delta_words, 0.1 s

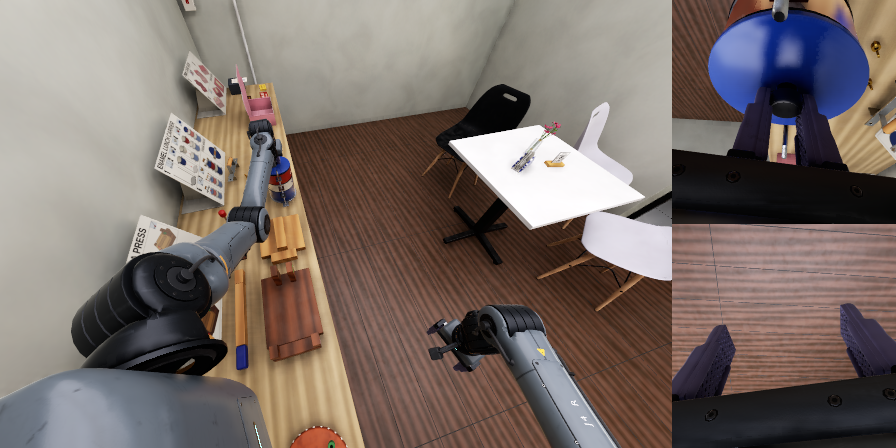R 315 734 91, 0 100 0, -50 0 87, 94. L -266 623 792, -5 91 41, -99 -1 -10, 25. Base. Head 60 54. Camera 823, 0 81 59, 100 0 0

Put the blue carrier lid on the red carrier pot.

R right 0 L down 4 tipaway 0 close 25 B500500500 E500500
